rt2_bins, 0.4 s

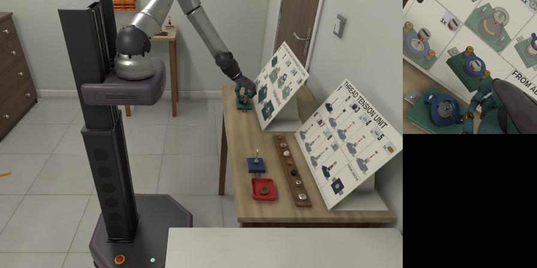R 504 270 872, 0 0 -100, 100 2 0, 4, tips 18 33 106, 19 59 108, 6 45 63, -10 43 56, -22 42 51. Base. Camera 306 -1030 1563, -1 82 -57, 100 1 1

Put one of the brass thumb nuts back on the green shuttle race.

0 128 128 127 128 128 128 255 128 128 128 128 128 128 128 128 128 128 128 128 128 128 128 128 128 128
